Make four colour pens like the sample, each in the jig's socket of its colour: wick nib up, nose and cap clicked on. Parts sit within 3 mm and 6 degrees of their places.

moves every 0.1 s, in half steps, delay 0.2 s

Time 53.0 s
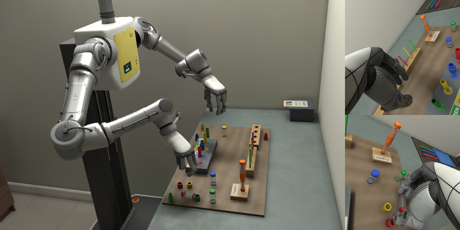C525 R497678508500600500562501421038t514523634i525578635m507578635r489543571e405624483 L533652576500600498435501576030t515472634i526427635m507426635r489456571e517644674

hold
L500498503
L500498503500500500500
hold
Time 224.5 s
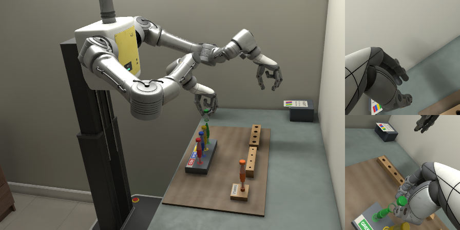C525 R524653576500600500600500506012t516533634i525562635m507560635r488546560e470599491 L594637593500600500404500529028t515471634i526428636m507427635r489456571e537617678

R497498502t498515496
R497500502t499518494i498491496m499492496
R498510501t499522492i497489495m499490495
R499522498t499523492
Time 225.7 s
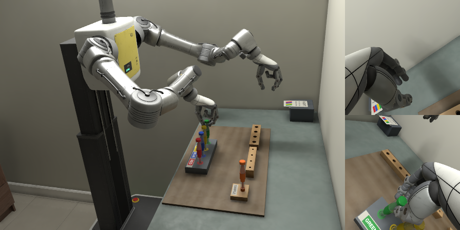C525 R524666575501600500600499506011t516534634i526562635m507560634r488546560e468606492 L594637593500600500404500529028t515471634i526428636m507427635r489456571e537617678

R497526500498500501500t500530488i497484493m499486493
R497528500t504532487i497485494
R497524500t504532487
Rt503531487
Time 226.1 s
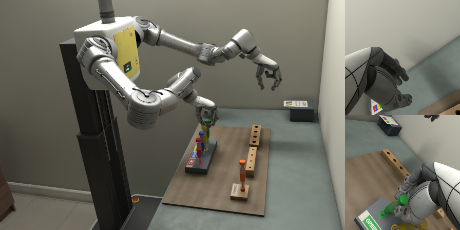C525 R524668576501600500600499506009t516535633i527562635m505558633r488546560e468607492 L594637593500600500404500529028t515471634i526428636m507427635r489456571e537617678

Rt503531487
Rt503531487
R497516500t502523492i497488496m501491496
R497504500t501508498i499496499m501497499
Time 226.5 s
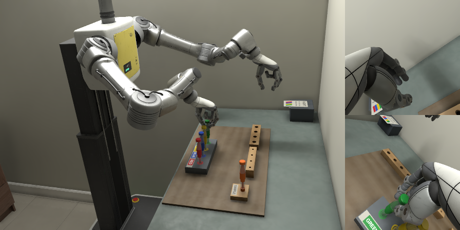C525 R524668576501600500600499506009t516535633i527563635m504558633r488546560e468607492 L594637593500600500404500529028t515471634i526428636m507427635r489456571e537617677

R496492501t500499500i500500499m499500500
R496492501i500500499m499500500
Ri500501500m500501500
Rt500500499
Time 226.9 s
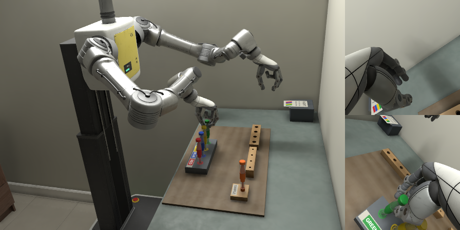C525 R524667575500600500600500506012t516533634i527564635m504559634r488546560e468606492 L594637593500600500404500529028t515471634i526428636m507427635r489456571e537617677

Rt500498499i500503500m500503499
Rt499494500i500508500m500511500r500499503
Rt499492501i500511500m501516501r501498506
Rt499495501i498507500m502511502r501497507
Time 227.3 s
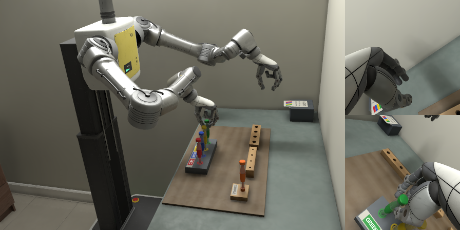C525 R523667575500600500600500506019t515531633i527568635m504563633r488546561e468606492 L594637593500600500404500528028t515471634i526428636m507427635r489456571e537617678

R498496501t500499501r501499507
R498482501
R498468501m501500500r500500503
R498454501
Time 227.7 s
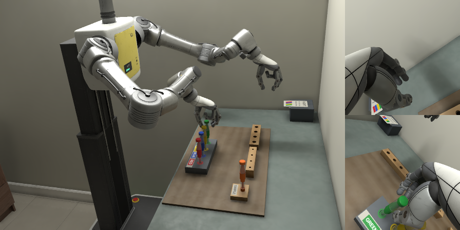C525 R524665575500600500600500506032t515526634i526575635m506574635r490544570e468605492 L594637593500600500404500529028t515471634i526428636m507427635r489456571e537617678

R495448494
R489454468
R481466440
R476474416
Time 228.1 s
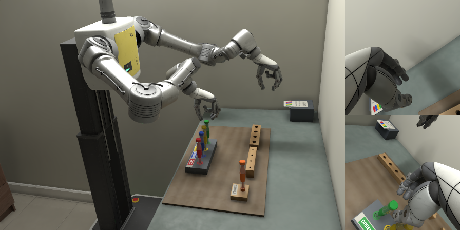C525 R523655572500600500600500506032t515527634i525575635m507574635r489543571e467598488 L594637593500600500404500529028t515471634i526428636m507427635r489456571e537617678

R470480405
R470486401
R472488401
R472490401
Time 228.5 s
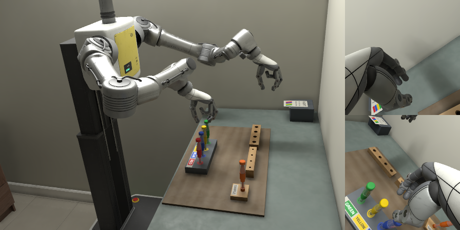C525 R517651552501600500600499506032t515527634i525575635m507574635r489543571e446586477 L594637593500600500404500529028t515471634i526428636m507427635r489456571e537617678

R471492402
R471496402
R471498402
R472500404
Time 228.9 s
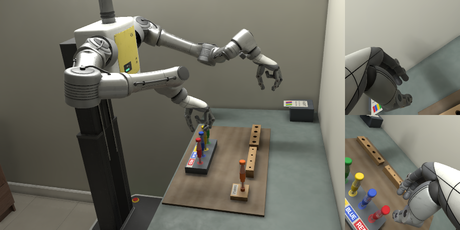C525 R511650530500600500600500506032t515527634i525575635m507574635r489543571e424573472 L594637593500600500404500529028t515471634i526428636m507427635r489456571e537617678

R474504410
R482506434
R488504459
R493502483
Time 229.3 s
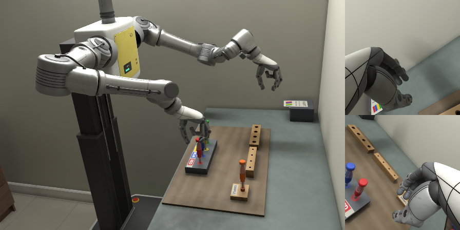C525 R506650510500600500600500506032t515527634i525575635m507574635r489543571e410565472 L594637593500600500404500529028t515471634i526428636m507427635r489456571e537617678

hold
hold
hold
hold
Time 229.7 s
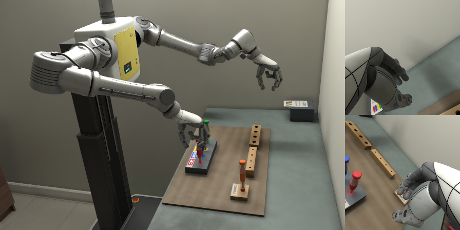C525 R505651508500600500600500506032t515527634i525575635m507574635r489543571e409564473 L594637593500600500404500529028t515471634i526428636m507427635r489456571e537617678

hold
hold
hold
hold
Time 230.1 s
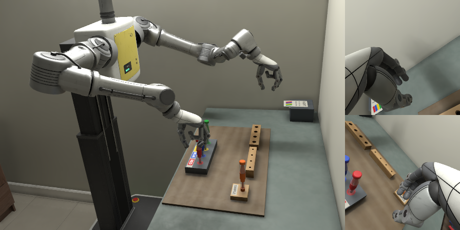C525 R505651508500600500600500506032t515527634i525575635m507574635r489543571e409564473 L594637593500600500404500529028t515471634i526428636m507427635r489456571e537617678

hold
hold
hold
hold
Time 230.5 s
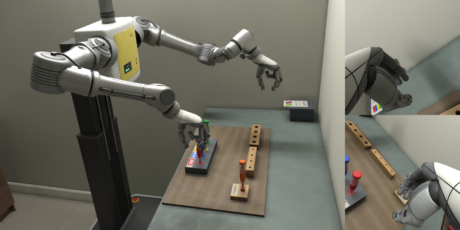C525 R505651508500600500600500506032t515527634i525575635m507574635r489543571e409564473 L594637593500600500404500529028t515471634i526428636m507427635r489456571e537617678

done
